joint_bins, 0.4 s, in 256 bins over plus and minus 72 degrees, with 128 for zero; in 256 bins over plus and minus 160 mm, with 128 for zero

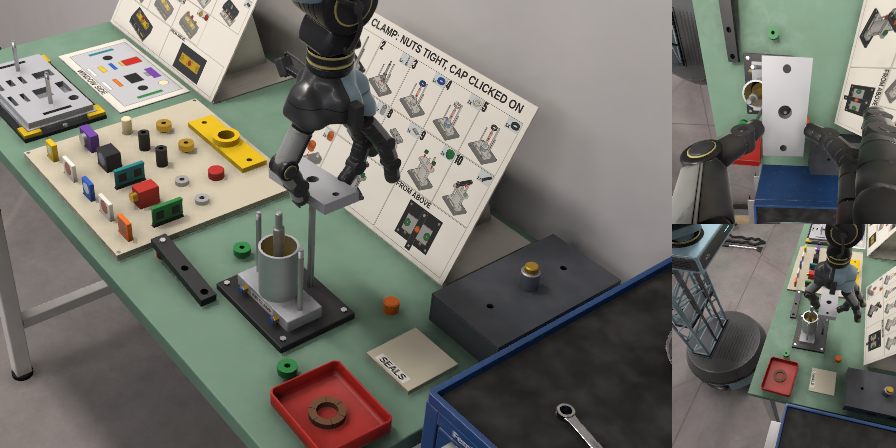R joints 44 34 33 102 -22 50 -2, 680 -217 212, 0 2 -100, 100 1 0, 51, tips 0 -38 175, 30 108 170, 0 36 177, -30 95 175. Torso joints 570. Base. Camera -7 -1116 981, 50 63 -60, 80 -60 4

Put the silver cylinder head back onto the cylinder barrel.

141 126 134 140 134 121 120 60 128 128 128 128 128 128 128 128 128 128 128 128 127 128 128 128
